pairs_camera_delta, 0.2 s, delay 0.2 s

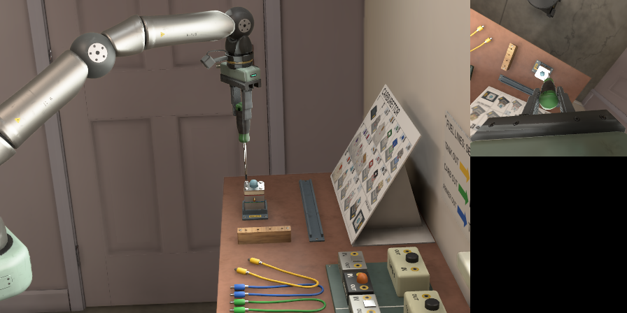R 17 -108 1936, 5 93 36, -55 -28 79, 34. Base. Camera 845, -5 -93 -35

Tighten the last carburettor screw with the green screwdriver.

position x=+2 y=-1 z=-2 rotation rx=-2.7 ry=-51.0 rz=-19.7 grip=-6 | base forward=+0 left=+0 turn_left=+0.0
